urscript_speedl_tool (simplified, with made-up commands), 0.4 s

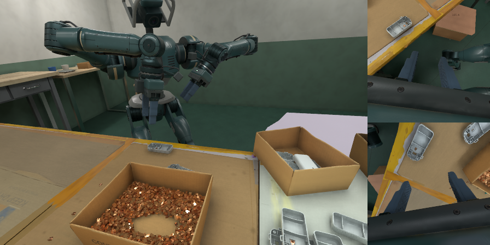R -127 216 531, -18 98 -10, 44 -1 -90, 71. L -8 208 699, -65 73 -20, -30 0 95, 39. Camera 362, -3 42 91, 100 7 0

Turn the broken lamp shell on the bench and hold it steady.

right: speedl(in_tool([0.053, 0.008, 0.023, 0.16, -0.09, 0.68]), a=5)
right: rq_move(90)
left: speedl(in_tool([0.041, 0.013, 0.073, 0.44, 0.32, -0.41]), a=5)
left: rq_move(164)
